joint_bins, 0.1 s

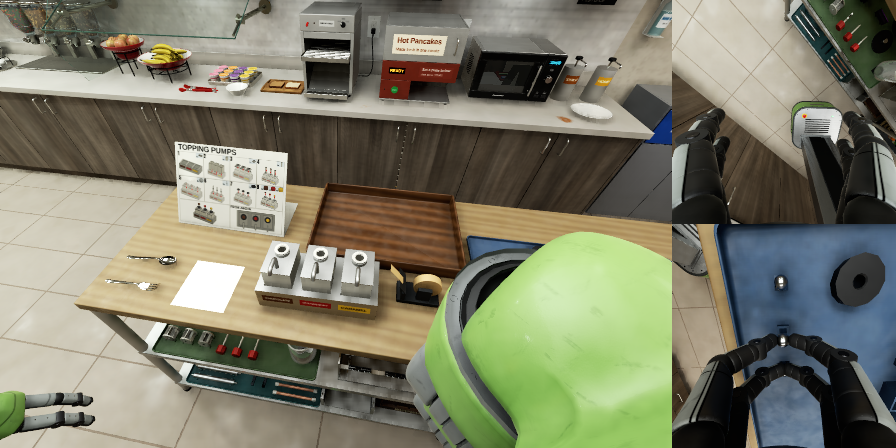R joints 94 13 30 58 136 126 87, 51 -685 46, 0 0 -100, 71 -71 1, 10, tips 19 -14 146, 18 13 146, -18 6 143, -18 -5 143. L joints 17 -18 84 50 67 -156 139, 469 316 190, 0 0 -100, 0 -100 0, 126, tips 18 74 147, 18 -74 147, -18 -74 147, -18 74 147. Torso joints 831. Base. Head -35 45. Camera 98 -49 801, 58 -40 -71, -57 -82 0

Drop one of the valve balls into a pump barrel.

128 125 143 127 113 149 113 0 128 128 128 128 128 128 128 128 128 128 128 128 128 128 128 128 128 128 128 255 128 128 128 128 128 128 128 128 128 128 128 128 128 128 128 128 128 128
